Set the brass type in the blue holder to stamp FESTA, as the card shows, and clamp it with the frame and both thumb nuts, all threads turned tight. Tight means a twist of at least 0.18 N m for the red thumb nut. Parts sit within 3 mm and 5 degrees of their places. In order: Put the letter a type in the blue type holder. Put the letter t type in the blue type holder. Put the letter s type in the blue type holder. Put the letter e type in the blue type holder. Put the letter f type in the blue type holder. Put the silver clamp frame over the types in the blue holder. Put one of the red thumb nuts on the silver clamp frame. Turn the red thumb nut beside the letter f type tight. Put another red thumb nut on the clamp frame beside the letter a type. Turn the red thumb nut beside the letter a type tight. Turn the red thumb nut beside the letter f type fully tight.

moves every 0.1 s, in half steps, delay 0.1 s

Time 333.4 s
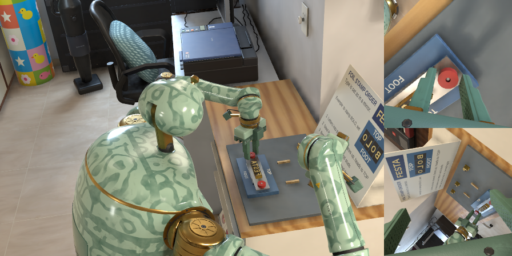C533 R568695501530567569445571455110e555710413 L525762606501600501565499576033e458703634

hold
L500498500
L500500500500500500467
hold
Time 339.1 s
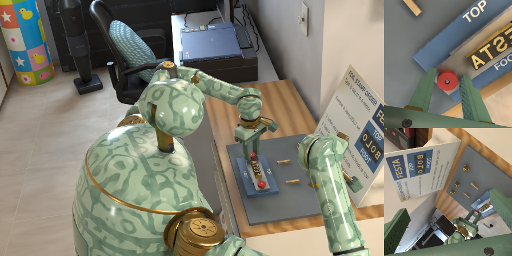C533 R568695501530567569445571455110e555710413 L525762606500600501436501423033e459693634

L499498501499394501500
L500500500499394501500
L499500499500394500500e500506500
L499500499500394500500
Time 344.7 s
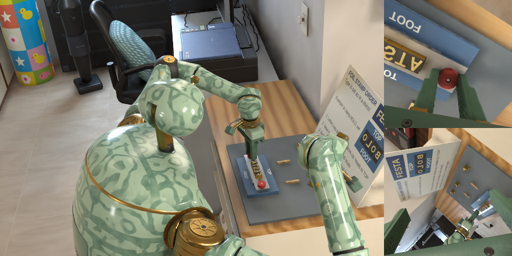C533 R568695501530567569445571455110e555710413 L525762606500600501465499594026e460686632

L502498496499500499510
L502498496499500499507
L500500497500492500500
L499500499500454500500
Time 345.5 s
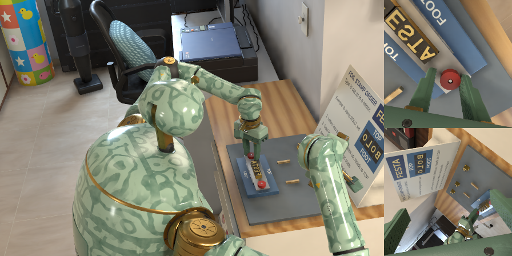C533 R568695501530567569445571455110e555710413 L525762606500600501423499563033e460688633

L499498501500390500500
L499500499499388501500
L499500499500388500500
L497500500500390500500e500504500
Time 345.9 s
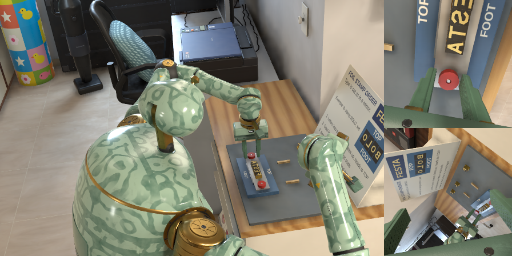C533 R568695501530567569445571455110e555710413 L525762606501600501401501486033e459691633

L500498500500390500500
L500498500499390501500
L499500501499390501500
L499500501500390500500
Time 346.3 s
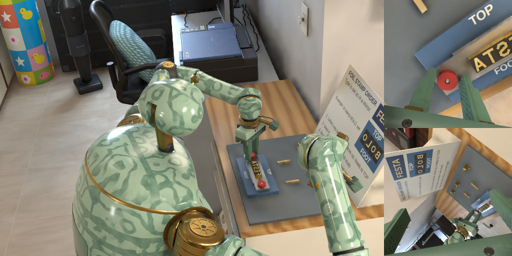C533 R568695501530566569445571455110e555710413 L525762606500600501443501418033e459693634

L499498499500390500500
L499498499500390500500
L500498500500390500500
L500500500500390500500
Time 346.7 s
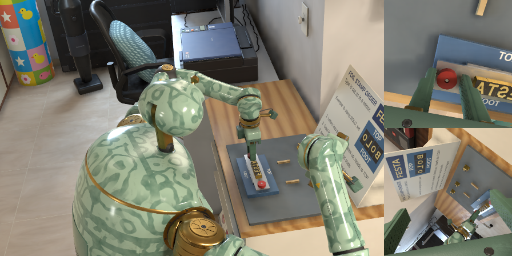C533 R568695501530567569445571455110e555710413 L525762606500600501522501402033e458696634

L497500500500388500500
L497500500500388500500e500506500
L499498499500390500500
L500498500500390500500
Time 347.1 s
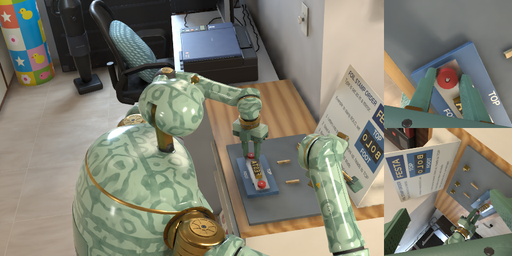C533 R568695501530567569445571455110e555710413 L525762606501600501587500450033e458698634

L499500501499390501500
L499500501499390501500
L497500500500390500500
L499498499500388500500
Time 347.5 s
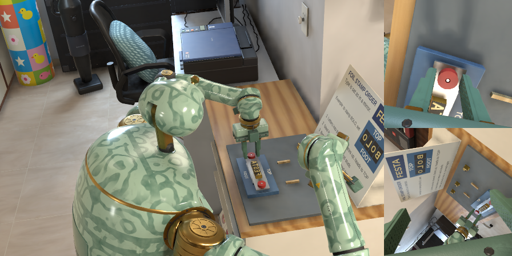C533 R568695501530567569445571455110e555710413 L525762606500600501596500529033e458701634

L500498500500388500500
L500500500500390500500e500508500
L499500499500398500500
L499498499500436500500
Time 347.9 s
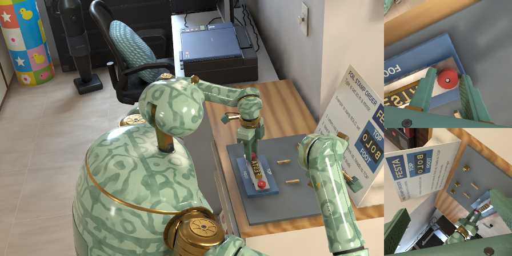C533 R568695501530567569445571455110e555710413 L525762606501600501543499590033e458704634

L497498500500476500500
hold
L500498500500500500467
hold
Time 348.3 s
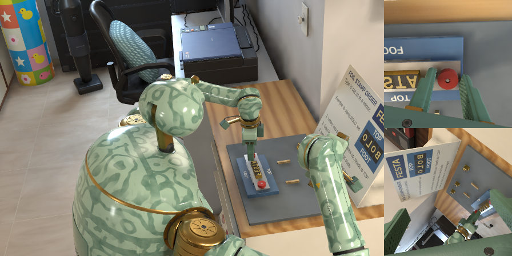C533 R568695501530567569445571455110e556710413 L525762606501600501515499599033e457705634

hold
hold
L500500500500510500500
L500500500500548500500
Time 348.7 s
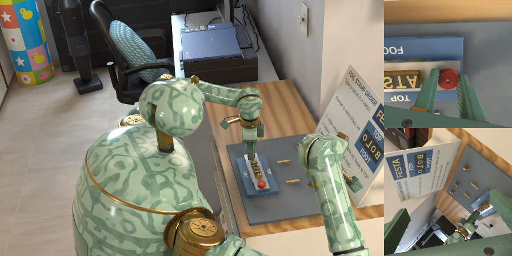C533 R568695501530567569445571455110e556710413 L525762606500600501516499599025e457705634

L500500500500588500500
L500500500500608500500
L500500500500612500500
L501500499500612500500e499482501
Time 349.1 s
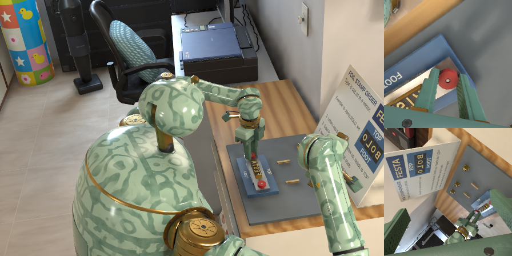C533 R568695501530566569445571455110e556710413 L525762606500600501572499569025e458703634

L500500497500612500500
L500500497500612500500
L500500497500612500500
L500500497499612499500
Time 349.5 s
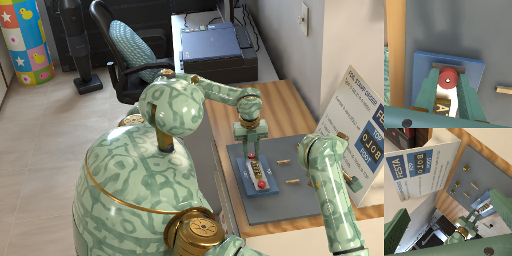C533 R568695501530567569445571455110e556710413 L525762606500600501600500494025e458700634

L500500497499612499500e500484500
L500500497501612499500
L500500497501612499500
L500500497499614499500
